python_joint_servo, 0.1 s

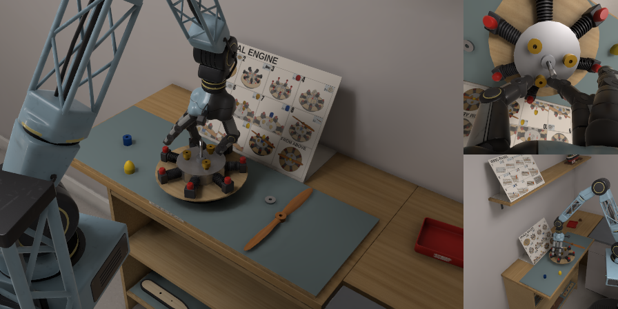R joints 38 26 24 120 -11 36 -96, 588 -146 1015, 2 6 -100, 2 100 6, 24, tips 0 -26 175, 30 110 169, 0 21 177, -30 112 167. Torso joints 560. Base. Camera -526 -553 1844, 77 24 -59, 31 -95 1
arm.servo_j([0.660, 0.451, 0.425, 2.097, -0.195, 0.637, -1.667])
arm.gripper.move(0.024)
arm.move_thumb(0.000, -0.026, 0.175)
arm.move_index(0.030, 0.110, 0.169)
arm.move_middle(0.000, 0.021, 0.177)
arm.move_ring(-0.030, 0.112, 0.167)
torso.move(0.560)
base.move(0.000, 0.000, 0.000)

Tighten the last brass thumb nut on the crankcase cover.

arm.servo_j([0.754, 0.472, 0.540, 2.099, -0.285, 0.645, -2.032])
arm.gripper.move(0.017)
arm.move_thumb(0.000, -0.022, 0.174)
arm.move_index(0.030, 0.123, 0.159)
arm.move_middle(0.000, 0.015, 0.175)
arm.move_ring(-0.030, 0.123, 0.158)
